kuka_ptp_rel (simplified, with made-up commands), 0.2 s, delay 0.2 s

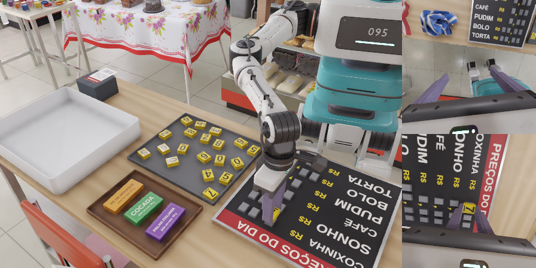R joints 88 18 -89 51 89 -89 -41, 612 -172 904, 0 0 -100, 96 -27 -1, 35. L joints 130 45 -82 122 -45 103 -95, 266 158 1159, 0 0 -100, 0 -100 0, 128. Torso joints 358. Base. Camera 1171 -112 1573, -73 -31 -61, -36 93 -5

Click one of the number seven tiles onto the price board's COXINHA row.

R: PTP_REL {A1 -0.05, A2 -0.01, A3 0.00, A4 0.02, A5 -0.04, A6 0.02, A7 -0.56}
R: GRIP(24.5)
